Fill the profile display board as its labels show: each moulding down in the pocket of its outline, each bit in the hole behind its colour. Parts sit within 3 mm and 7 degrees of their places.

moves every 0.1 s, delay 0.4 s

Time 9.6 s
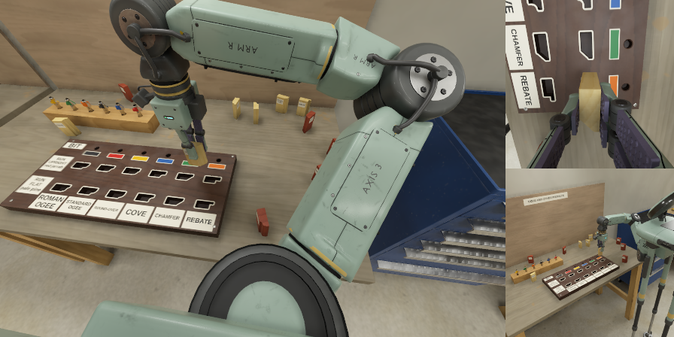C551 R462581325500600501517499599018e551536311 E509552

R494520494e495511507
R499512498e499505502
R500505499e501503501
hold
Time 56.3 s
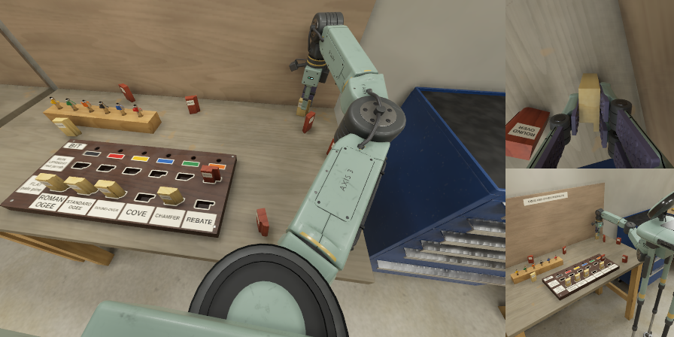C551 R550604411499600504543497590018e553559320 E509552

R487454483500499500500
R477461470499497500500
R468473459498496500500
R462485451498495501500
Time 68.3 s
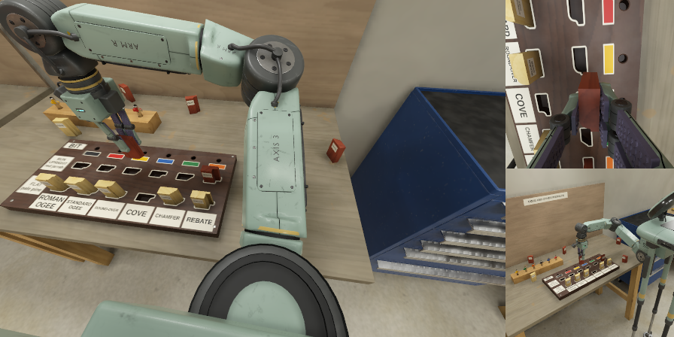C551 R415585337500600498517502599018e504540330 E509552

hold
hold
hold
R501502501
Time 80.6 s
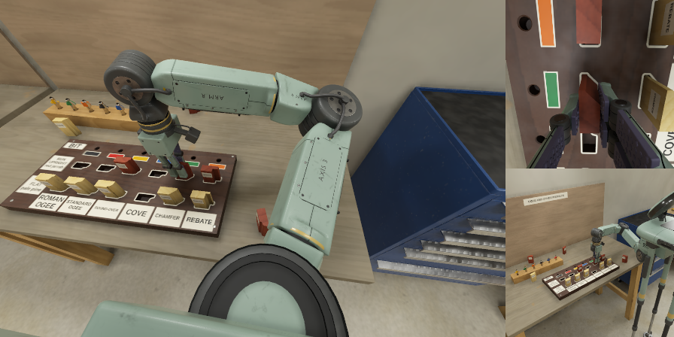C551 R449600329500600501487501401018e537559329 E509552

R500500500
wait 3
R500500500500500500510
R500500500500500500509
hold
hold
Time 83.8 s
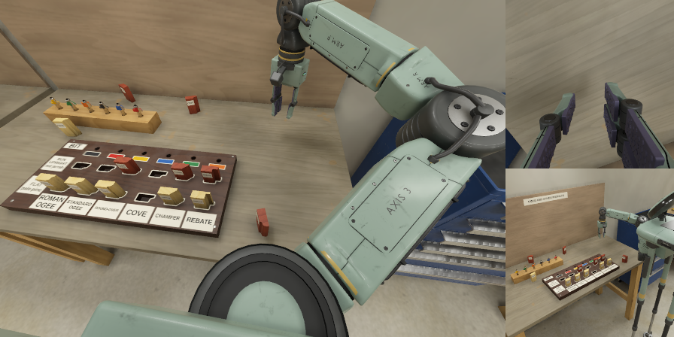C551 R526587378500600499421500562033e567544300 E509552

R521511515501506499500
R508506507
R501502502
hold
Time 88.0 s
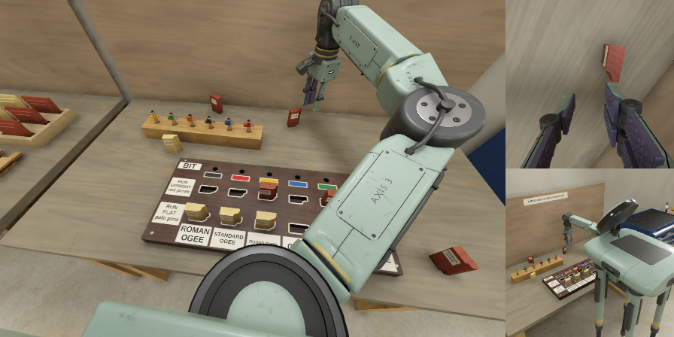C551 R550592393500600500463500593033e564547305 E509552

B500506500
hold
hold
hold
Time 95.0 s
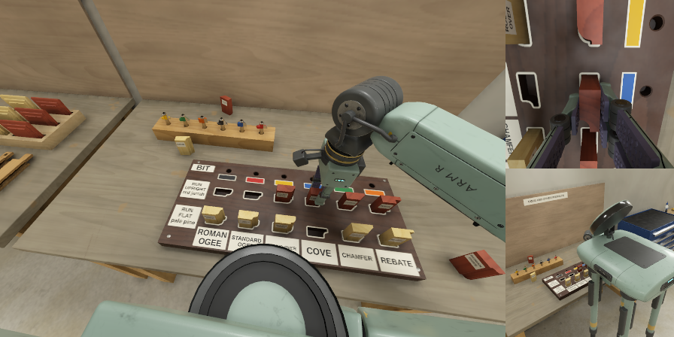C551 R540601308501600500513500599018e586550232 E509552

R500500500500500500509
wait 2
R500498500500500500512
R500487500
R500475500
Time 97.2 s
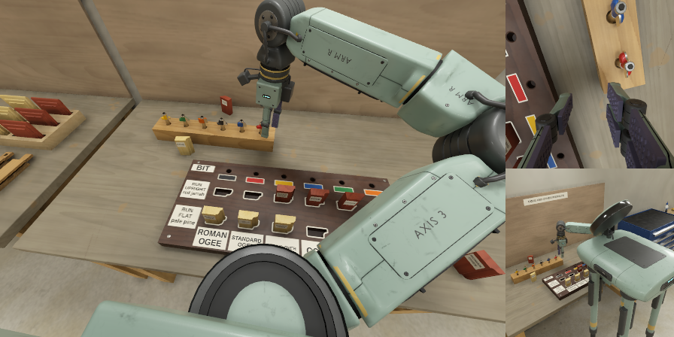C551 R508586359498600506540495591039e573541288 E509552

R467500553504510502500
R466500554504510502500
R466501553504509502500
R468504550503507502500
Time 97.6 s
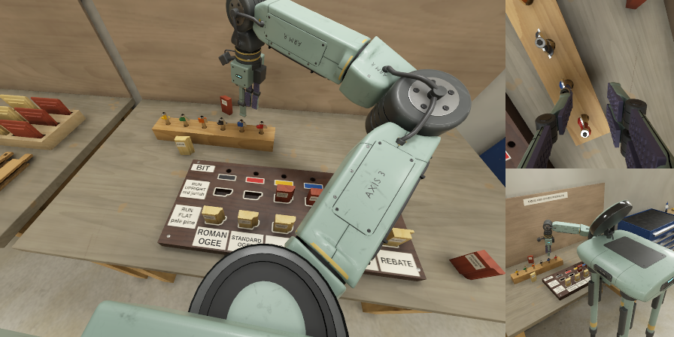C551 R493586382496599510554493584039e558543309 E509552

R477510538502504501500
R487515524502502500500
R495510512
hold
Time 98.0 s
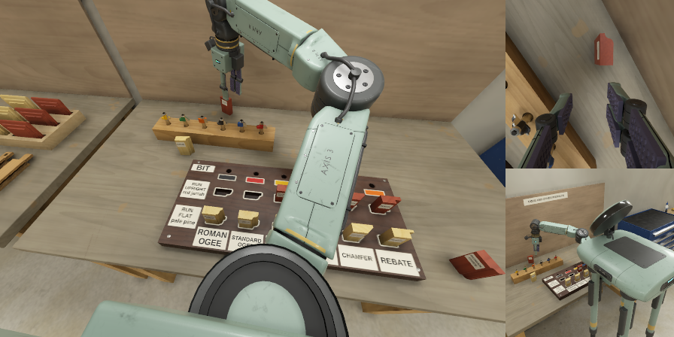C551 R478586405495599514565492576039e538544324 E509552

hold
hold
R500510502499496499500
R499520504498493497500
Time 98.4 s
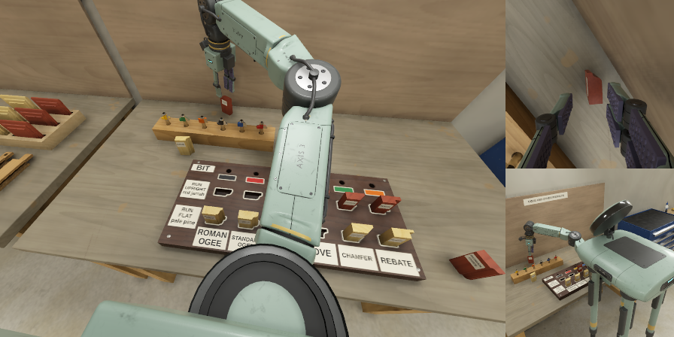C551 R473590414495599515567492574039e525548330 E509552

R499525505
R499524504
R500519502
R500513502500500500461
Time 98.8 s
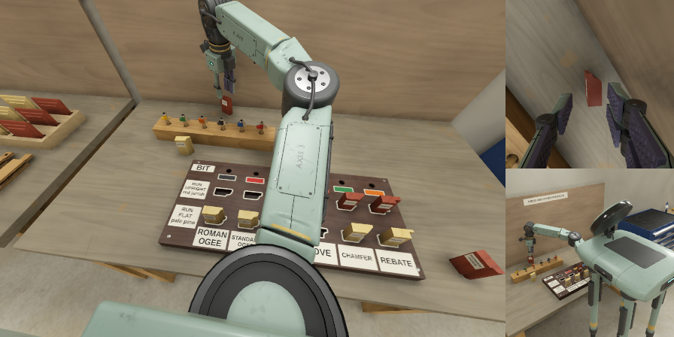C551 R473593414496599515564491577039e524549331 E509552

R500507501
R500503501
hold
R500500500
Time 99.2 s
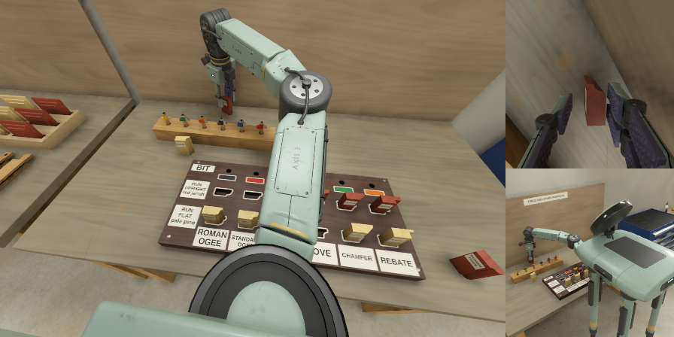C551 R473602416497599514562491578039e524554332 E509552

hold
hold
hold
hold
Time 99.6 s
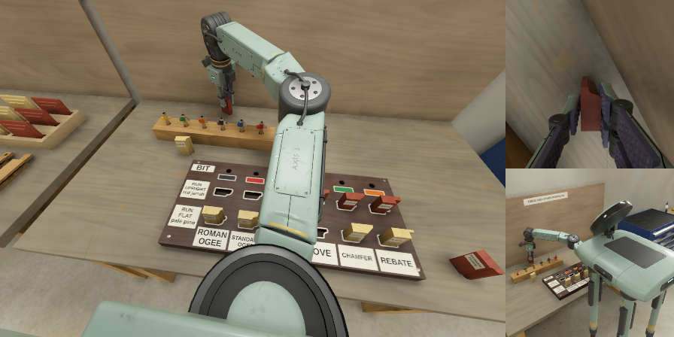C551 R473604416497599514562491578019e523555332 E509552

R500486500
R500470499
R501455495500504500500
R503449489499510501500
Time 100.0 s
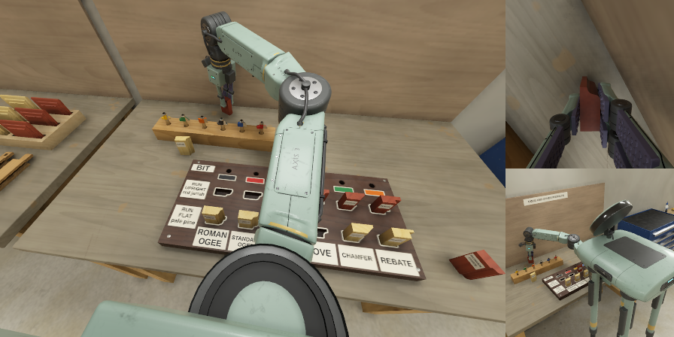C551 R473604416497599514562491578018e523555332 E509552

R506451475498522502500
R510463461497532502500
R513477451497538502500
R515489444496543503500
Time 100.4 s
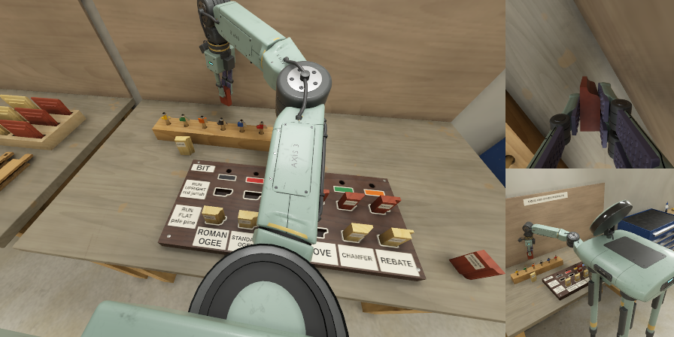C551 R473589415497599514565491575018e522549331 E509552

R515497441496544503500e542494477
R516500438496545502500e540496475
R516501439496544501500e536499476
R516501439497545501500e533497474
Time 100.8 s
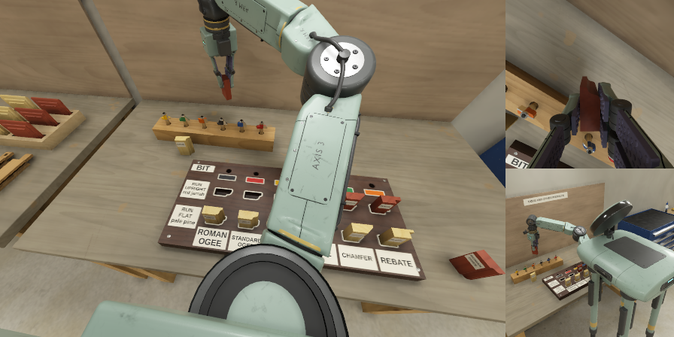C551 R477575397500599512594496535018e531538324 E509552

R516502440498544500500e530500475
R516502439498545500500e528498472
R516502439498545500500e526495469
R516504439499545499500e525496468
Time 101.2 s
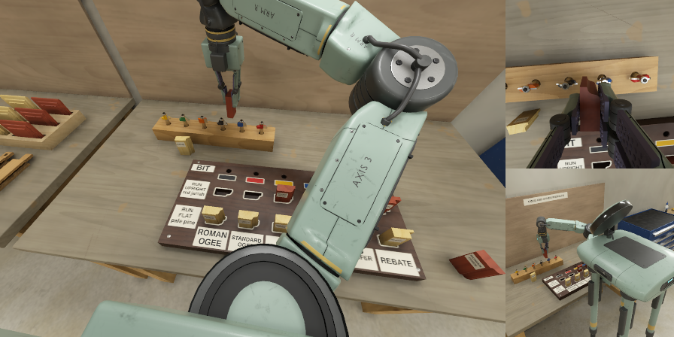C551 R484574370503600507595499470018e548535312 E509552

R516508440499544498500e522492463
R515513442499543498500e518486457
R513521448500537498500
R511528456500529499500e514495466
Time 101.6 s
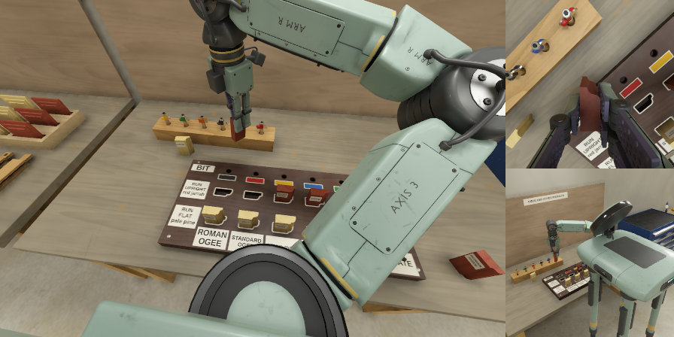C551 R491575344507600503555499417018e561533299 E509552

R508531471499518500500e515513488
R504531485499509500500e512521504
R501523494e506514506
R500511498e502505502
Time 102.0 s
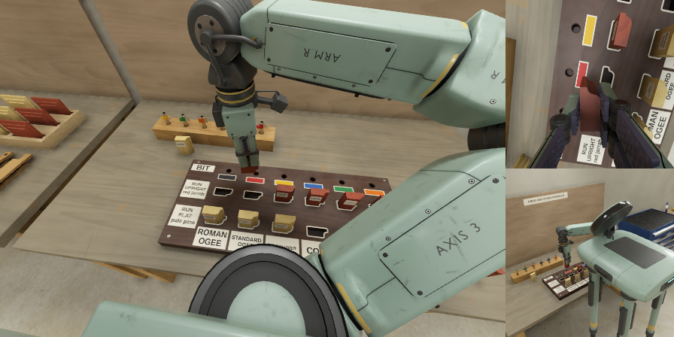C551 R497582320511599499500499400018e569528281 E509552

R500504499
hold
hold
hold
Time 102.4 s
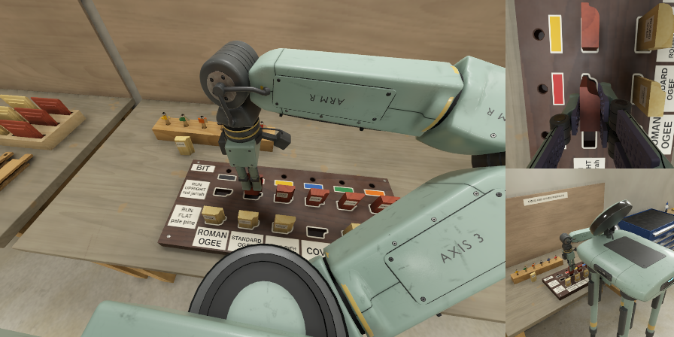C551 R498593314511599497487498401018e574533279 E509552

R500501500
R499503501
R499504501
R499505500
R500505500
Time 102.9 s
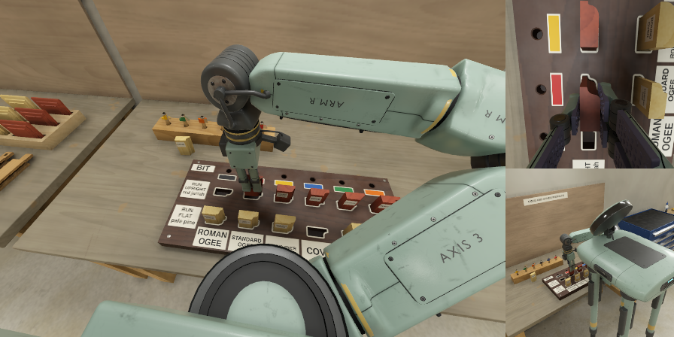C551 R498594314511599497487499401018e574534279 E509552

R500504500
R500504500
R500505500
R500505500
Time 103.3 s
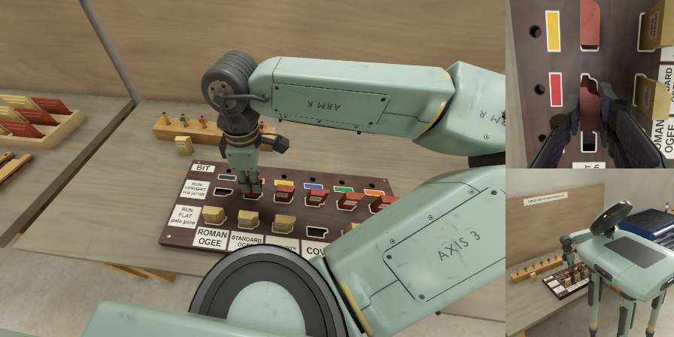C551 R498596314511599497487498401018e574534280 E509552

R500505500
R500504500
R500504500
R500505500
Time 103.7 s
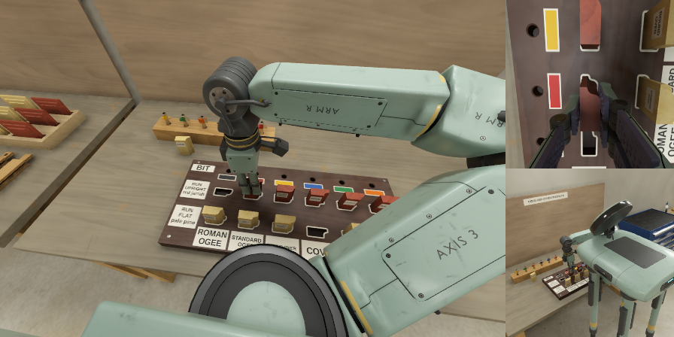C551 R498598314511599497487498401018e574535280 E509552

R500505500
R500503500
R500501500
hold
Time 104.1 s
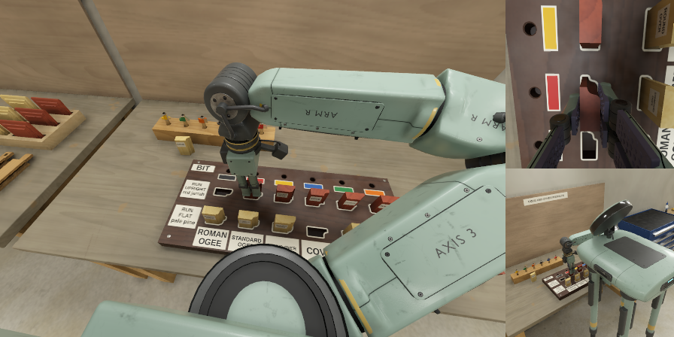C551 R498600314511599497487498401018e574535280 E509552

hold
R500501500500500500510
R500501500500500500509
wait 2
R500492500500500500525
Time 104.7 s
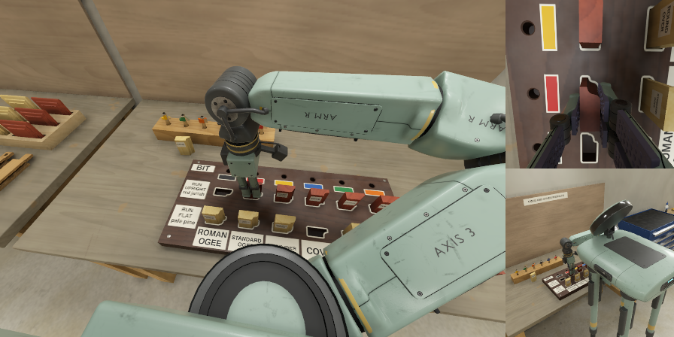C551 R498601314511599497487498401018e574535281 E509552

R500479500
R500471501e498493496
R500469502e497494498
R501478510500495500500
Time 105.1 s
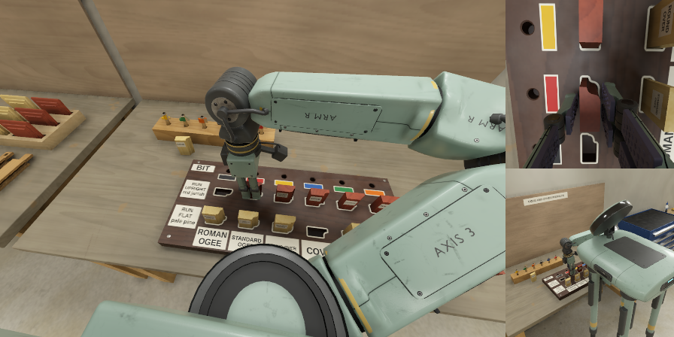C551 R498601314511599497487498401027e574535281 E509552

R503489524499487501500
R505497536498476502500
R506500543497466503500
R507500547497458503500e499534532
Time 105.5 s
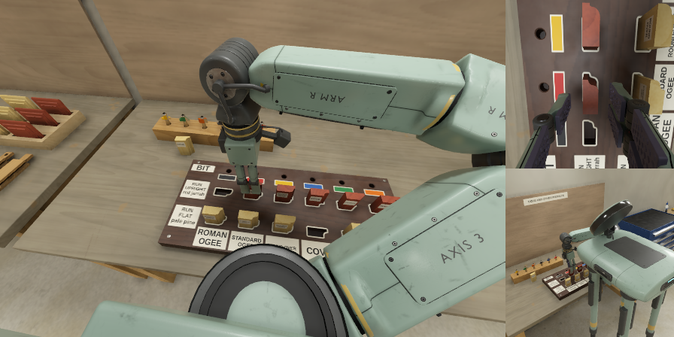C551 R498590315511599497487499401047e574533279 E509552

R507500547498457503500e496525526
R507501549499455503500e494513519
R506500548500456503500e491499513
R506500548500457503500e490502515
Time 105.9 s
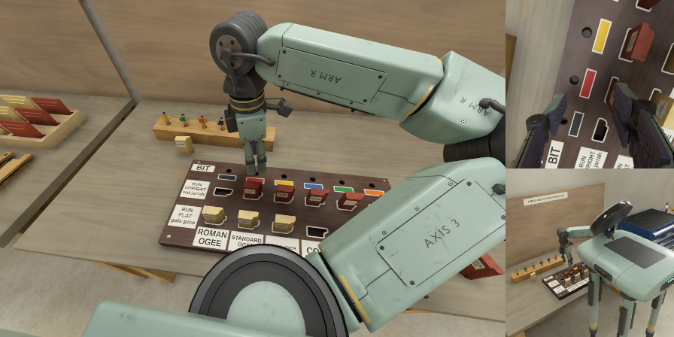C551 R500587329508600497522496402052e573540287 E509552

R507500548501458503500e490510519
R506501543501466503500e489502515
R505500538501477502500e488495512
R504499527502488500500
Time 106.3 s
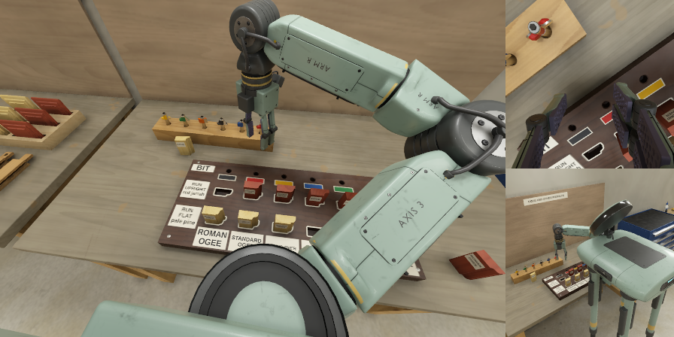C551 R503587349504600498577496436052e570546297 E509552

R502500513
R501500503501499500500
hold
R500500500
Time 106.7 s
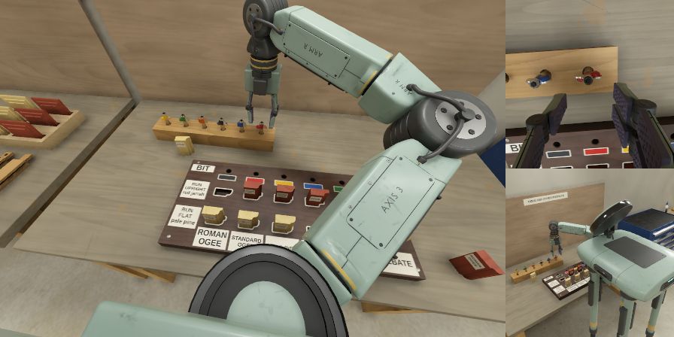C551 R506587368500600499598500481052e565547304 E509552

R499505500
R500512500
R501519500
R500522500
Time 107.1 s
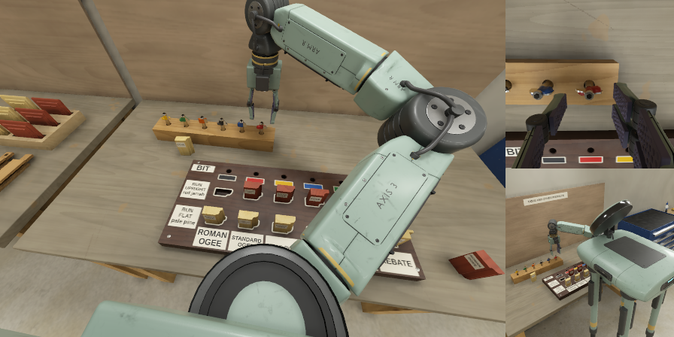C551 R506587371500600500599500485052e564548305 E509552

R499519500
R500514500
R500508500500499500460
R500504500500499500460
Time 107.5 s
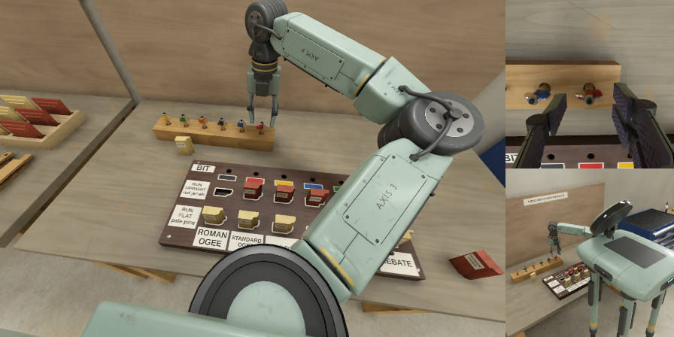C551 R506592371500600500599500485052e565550305 E509552

R500502500500500500460
R500501500500500500460
R500500500500500500462
hold
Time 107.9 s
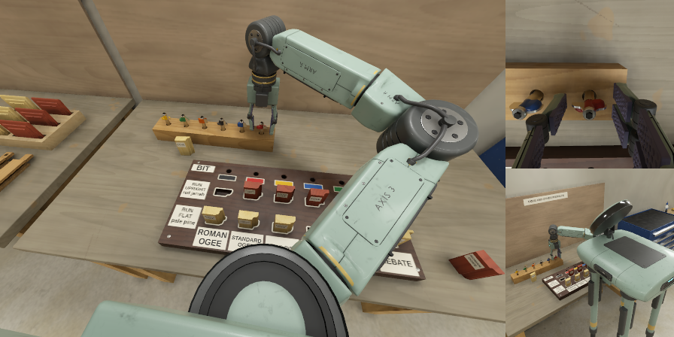C551 R506598371500600500599500485051e566553305 E509552

hold
hold
hold
R500488500
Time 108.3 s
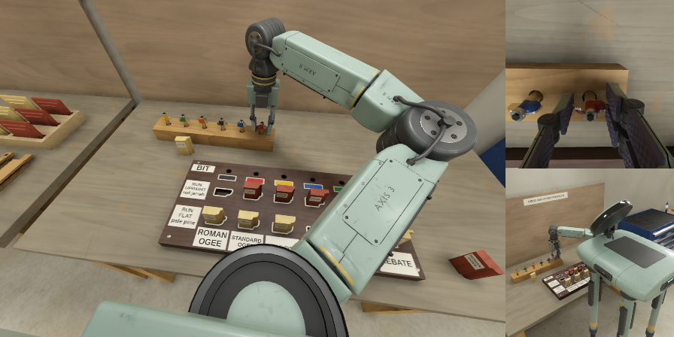C551 R506599371500600500599500485036e566553305 E509552

R501477499501500500500
R507472496504500499500
R517474493508500499500
R532483487513500498500
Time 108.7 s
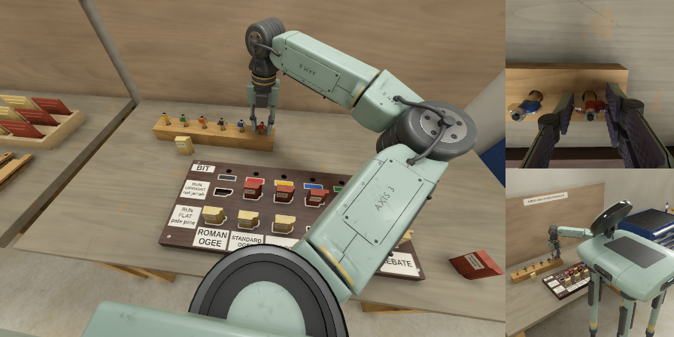C551 R506598371500600500599500485035e566553305 E509552

R544492481517500497500e537507447
R550498478519499497500
R551503478520499497500
R547511480519499497500
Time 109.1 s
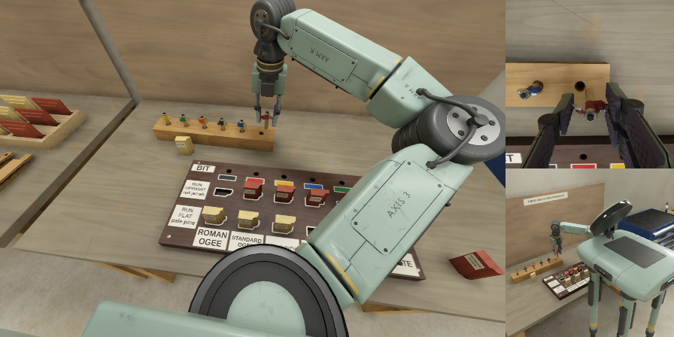C551 R512587369501600509599500485035e568548300 E509552

R541519483517500497500
R526523489511500498500
R511522495505500499500
R504514498
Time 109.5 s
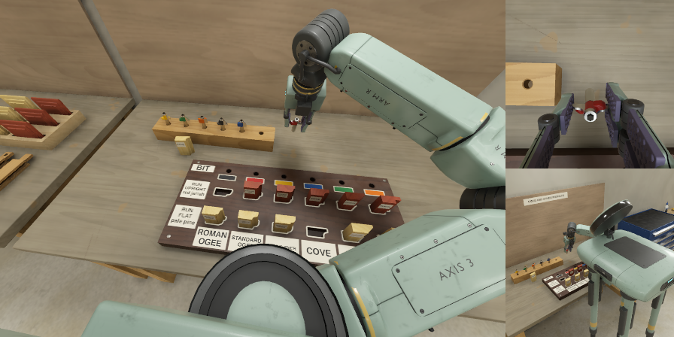C551 R533587359506592538599499486035e584553274 E509552

R501504500
hold
R500500500500500500500
hold
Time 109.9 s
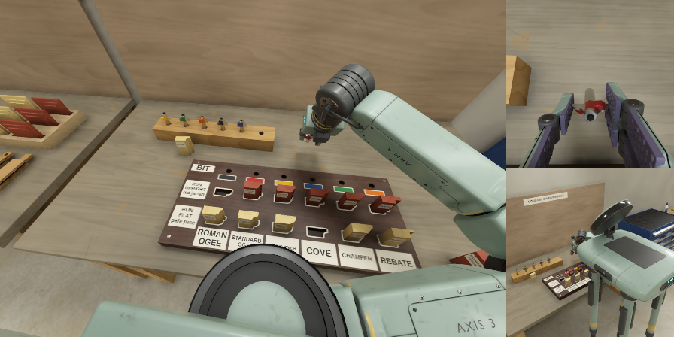C551 R543596355508585551599499486035e590566254 E509552

B497504500
B492511500
B486520500
B480527500
B477531500
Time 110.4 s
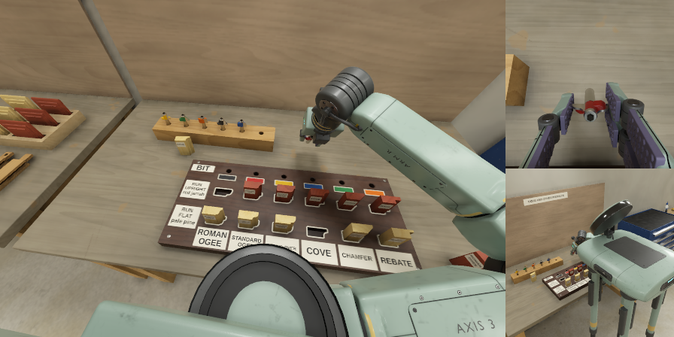C551 R543597355508585551599499486035e590567254 E509552

B474535500
B473537500
B472538500
B474537500
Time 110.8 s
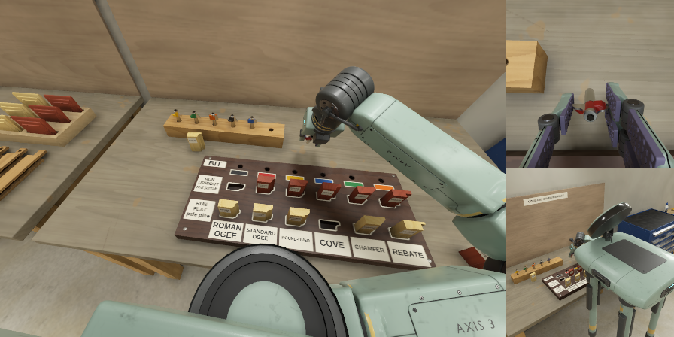C551 R543597355508585551599499486035e592567255 E509552

B476533500
B480528500
B485521500
B490513500
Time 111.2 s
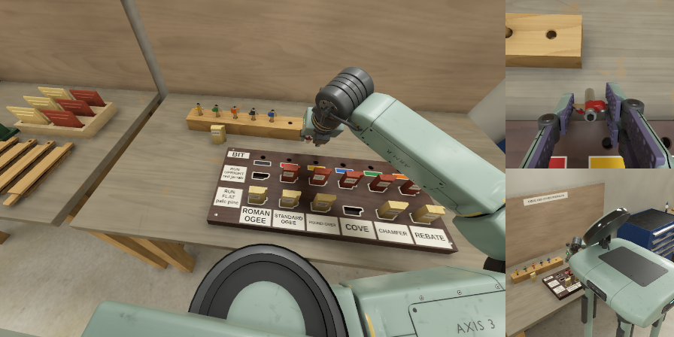C551 R543597355508585551599499486035e593567255 E509552

B496505500
hold
hold
hold
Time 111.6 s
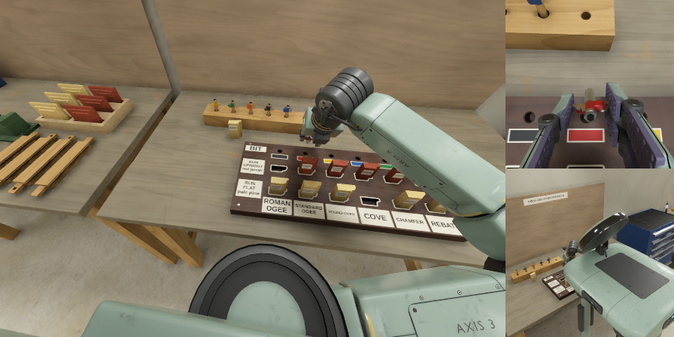C551 R543597355508585551599499486035e592567255 E509552

hold
hold
hold
R500502501
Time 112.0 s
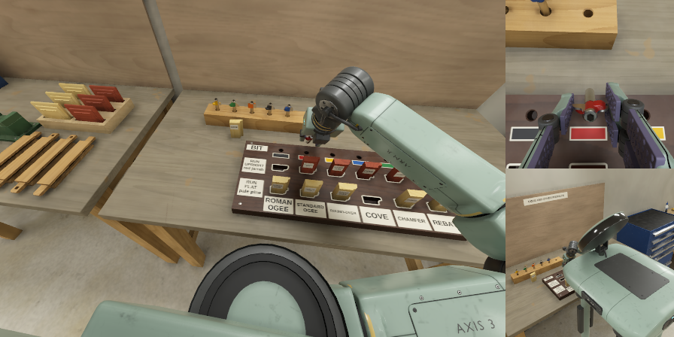C551 R543597355508585551599499486035e590567254 E509552

R499504501
R499503501
hold
hold
hold
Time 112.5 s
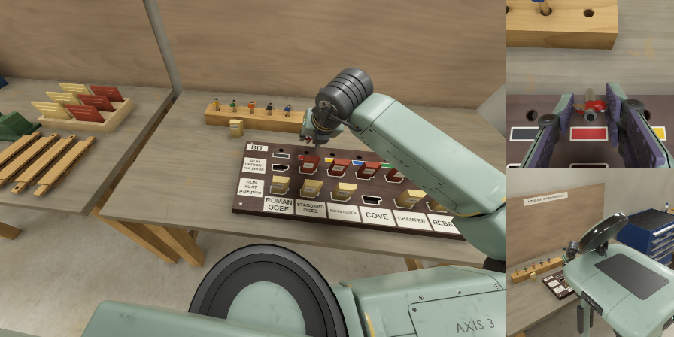C551 R543597356508585551599499486035e590567254 E509552

R501502500
R501504500
R501505500
R500505500
R500505499
R500505499
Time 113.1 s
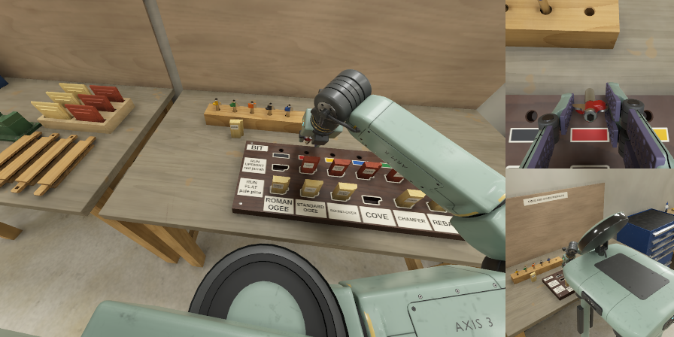C551 R543598356508585551599499486035e590567254 E509552

R500506500
R500500500500500500500
hold
hold
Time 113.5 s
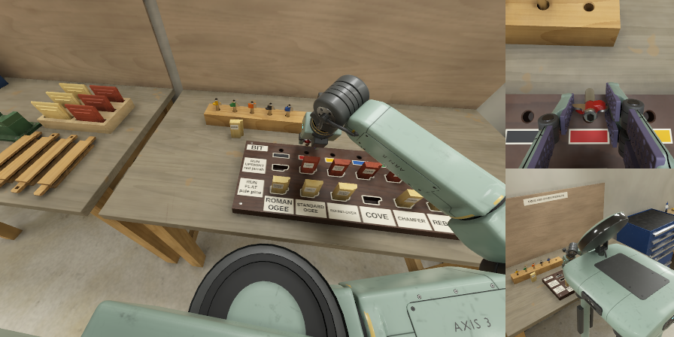C551 R543600356508585552599499486035e591569254 E509552

hold
hold
R500500501
hold
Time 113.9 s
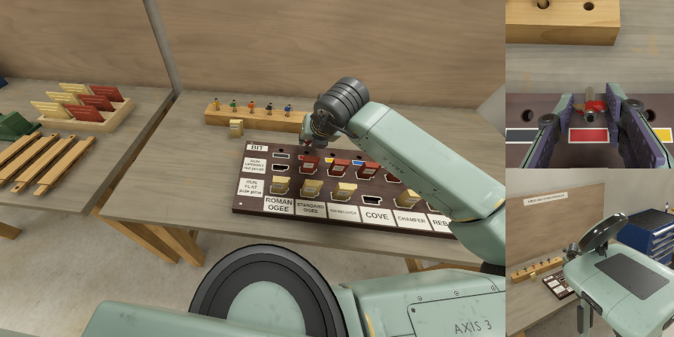C551 R543600355508585552599499486035e591569253 E509552

R500493500
R500482500
R500479499493500501500
R500484499483500502500
R499494498474500503500
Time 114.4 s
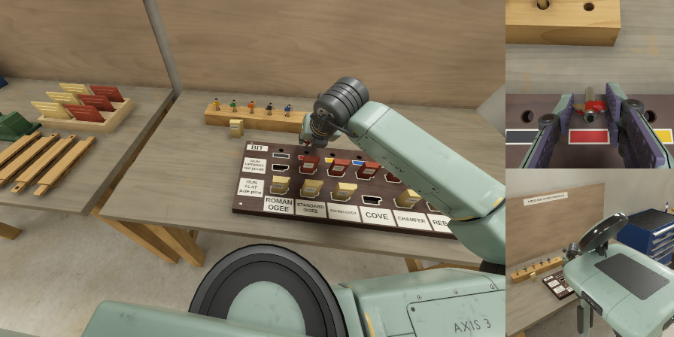C551 R543600356508585552599499486035e591569254 E509552

R499503497469500504500
R499508497471501504500
R499510498476500503500e486482531
R500508499485500501500e489483518
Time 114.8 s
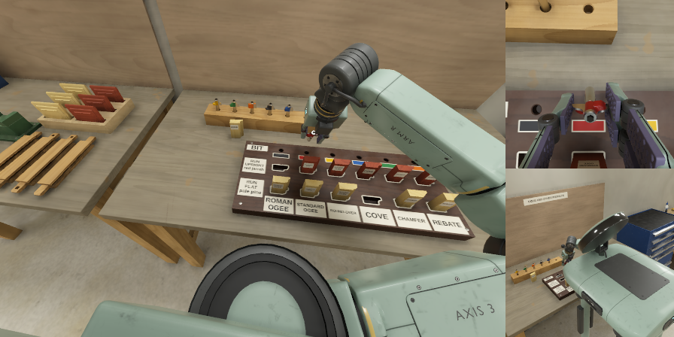C551 R543593355506593537599499487035e589562259 E509552

Re495491507
hold
hold
hold
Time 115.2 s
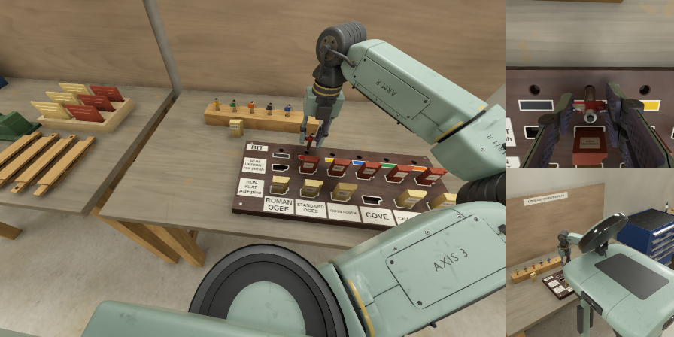C551 R542597354500600497599499487035e583553276 E509552

R500501500
R499503499
R499504499
R500504500
R500504500
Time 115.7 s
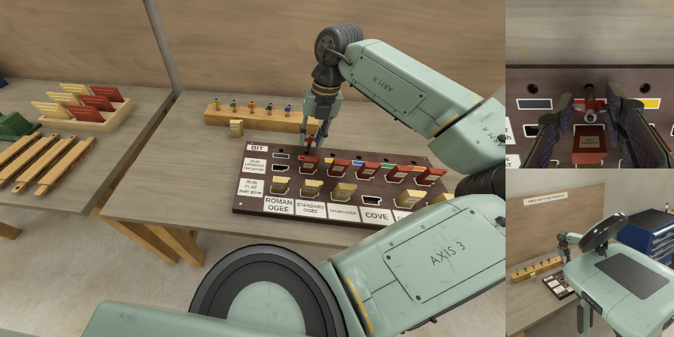C551 R543597354500600495599499487035e582551277 E509552

R500505500
R500505500
R500505500
R500504500
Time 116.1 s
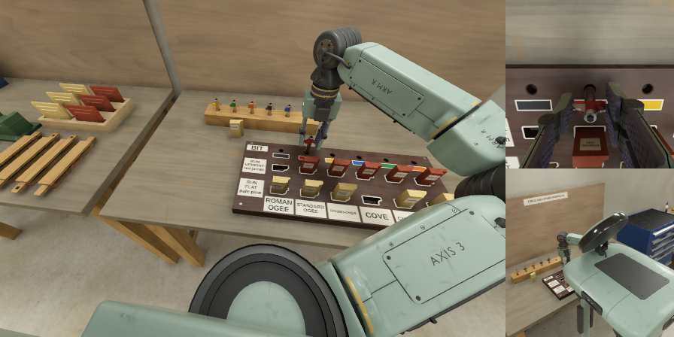C551 R542599354501600495599499487035e582551277 E509552

R500504500
R500505500
R500505500
R500504500
